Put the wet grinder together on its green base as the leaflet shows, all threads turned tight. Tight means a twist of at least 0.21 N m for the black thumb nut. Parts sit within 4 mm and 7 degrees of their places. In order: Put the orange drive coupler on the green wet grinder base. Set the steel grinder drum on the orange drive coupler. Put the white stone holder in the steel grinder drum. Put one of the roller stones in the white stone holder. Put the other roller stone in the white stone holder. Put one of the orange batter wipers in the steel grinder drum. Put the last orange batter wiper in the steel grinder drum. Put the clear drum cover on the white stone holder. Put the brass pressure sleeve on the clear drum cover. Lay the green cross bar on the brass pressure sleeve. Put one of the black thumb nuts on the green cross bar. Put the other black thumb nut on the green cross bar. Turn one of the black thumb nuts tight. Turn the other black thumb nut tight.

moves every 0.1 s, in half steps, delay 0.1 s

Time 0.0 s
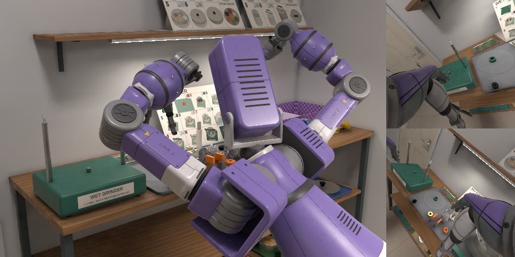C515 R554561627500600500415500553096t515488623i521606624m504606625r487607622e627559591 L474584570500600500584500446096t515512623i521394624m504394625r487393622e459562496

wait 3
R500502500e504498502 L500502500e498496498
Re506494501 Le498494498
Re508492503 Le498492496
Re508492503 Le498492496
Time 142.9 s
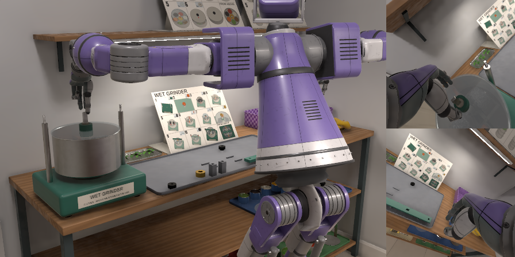C515 R634579703500600500449500586016t515531624i523562626m507562625r490540566e688526620 L414570604499600498539499408067t515494625i523412626m506412625r490460566e461528519

L578482562500516498500e486504518
L586500567500518500500e484502520
L590518564502518500500e484500522
L590528562502520500500e483502524
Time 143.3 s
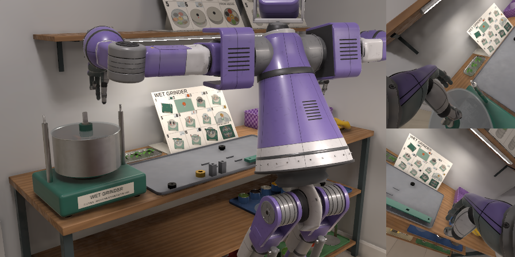C515 R634579703500600500449500586016t515531624i523562626m507562625r490540566e688526620 L428568615498600498529499404067t515494625i523412626m506412625r490460566e458528523

L587540558500520498500
L587546556500520498500
L585552553502520498500
L584556549502520500500
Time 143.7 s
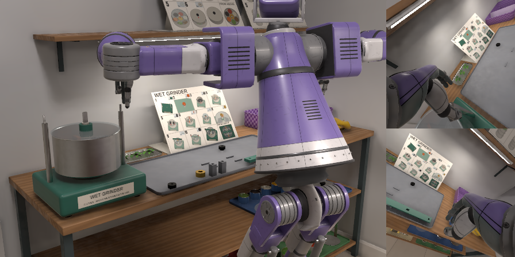C515 R634579703500600500449500586016t515531624i523562626m507562625r490540566e688526620 L449578628499600499514499401067t515494625i523412626m506412625r490460566e454529530

L586560544502520500500
L585564541502520500500
L585568537502520498500
L585570535500522498500
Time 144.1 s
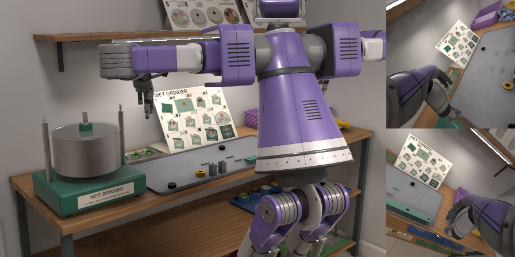C515 R634579703500600500449500586016t515531624i523562626m507562625r490540566e688526620 L466591637499600499500499400067t515494625i523412626m506412625r490460566e449530541

L584570531500522500500
L582572527502520500500
L585576520502520498500
L582576517502520498500
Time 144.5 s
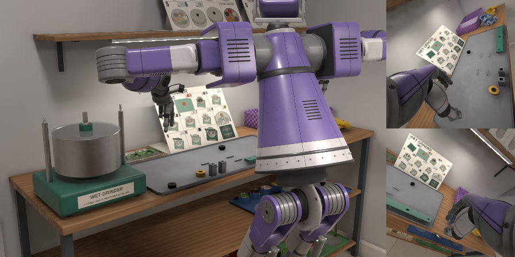C515 R634579703500600500449500586016t515531624i523562626m507562625r490540566e688526620 L483606642500600500485500401067t515494625i523412626m506412625r490460566e445536555

L580576513500520500500e496540571
L580578509500520500500e500544570
L577574503502520500500e505544564
L570568498502518500500e510548551
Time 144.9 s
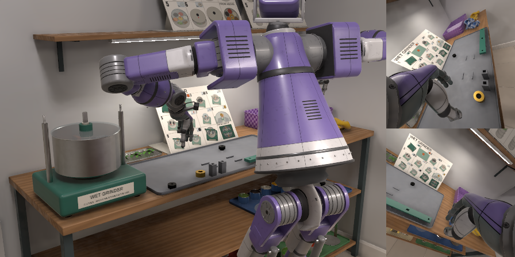C515 R634579703500600500449500586016t515531624i523562626m507562625r490540566e688526620 L498620644500600500472500404067t515494625i523412626m506412625r490460566e445546569

L550546498500514500500e510538533
L534532496500508500500e508528521
L514514498e505512507
hold
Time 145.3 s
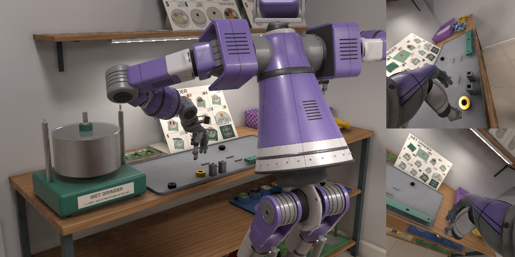C515 R634579703500600500449500586016t515531624i523562626m507562625r490540566e688526620 L507629644500600500464500407067t515494625i523412626m506412625r490460566e447551575

hold
L500500500
Lt500499500i500501500m500503500
L500510500t500496500i500503500m500505500
L500524500m500505500
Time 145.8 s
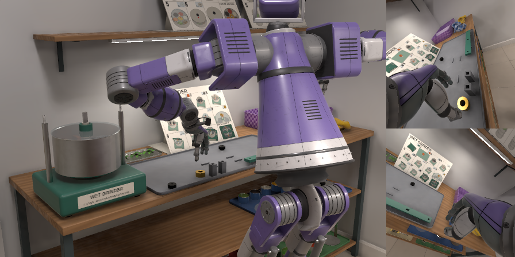C515 R634579703500600500449500586016t515531624i523562626m507562625r490540566e688526620 L507630644500600500465500407064t515493625i523413626m506415625r490460566e447552575

L500546500500502498500t500496500i500503500m500505500
L498562498t500497500i500503500m500505500
L500564498t500496500i500503500m500505500
L500554498i500504500m500505500
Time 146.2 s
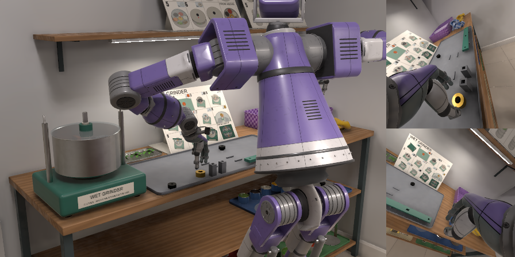C515 R634579703500600500449500586016t515531624i523562626m507562625r490540566e688526620 L507642644501600500464500407054t515488625i523417626m506421626r490460566e449557576

L500536500t500496500i500504500m500505500
L500526500t500496500i500504500m500505500
L500514500t500496500i501505500m500505500
Lt500496500i501505500m500505500
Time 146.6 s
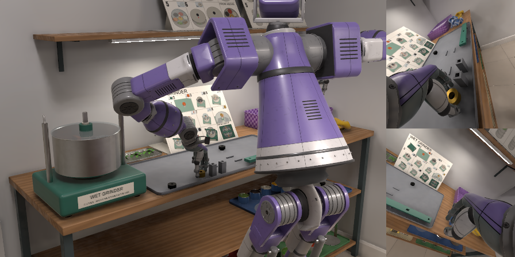C515 R634579703500600500449500586016t515531624i523562626m507562625r490540566e688526620 L507647644501600500464500407045t515484625i523422626m506427626r490460566e451561576

Lt500496500i500506500m500505500
Lt500495500i500506500m500505500
Lt500495500i500507500m500501500
Lt500495500i500507500
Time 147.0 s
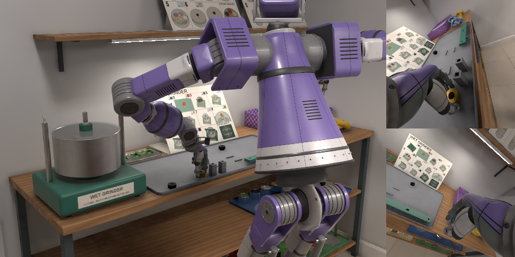C515 R634579703500600500449500586016t515531624i523562626m507562625r490540566e688526620 L507647644501600500464501407034t515479625i524430626m506431626r490460566e451561576

Lt499500500i500507500
Lt500497499i500503499m500502499
L500498500t500491498i499504498m500505498r500500499
L500488500t501484497i499505498m500507498r500500497
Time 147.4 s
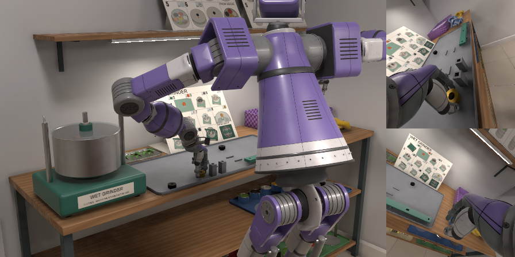C515 R634579703500600500449500586016t515531624i523562626m507562625r490540566e688526620 L507647644501600500464500407031t515479624i524432625m506432625r490460565e451561576

L498472500t501486497i499506498
L488456497t501489498i499505499m500505499r500500497
L473444489t501490498i499506499r500500497
L451432479t501489498m500506498
